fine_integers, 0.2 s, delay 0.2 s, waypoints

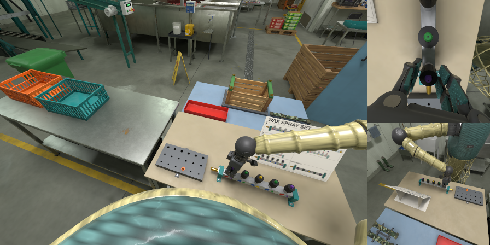R 480 -200 70, 0 0 -100, -89 46 0, 43. Base. Camera 128 11 802, 66 10 -74, 15 -99 0
47986,-20010,7034,-16277,26867,32,4315,0,0,0

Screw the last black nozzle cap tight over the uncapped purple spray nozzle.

48035,-20033,7033,-25814,17894,35,4318,4,0,-2
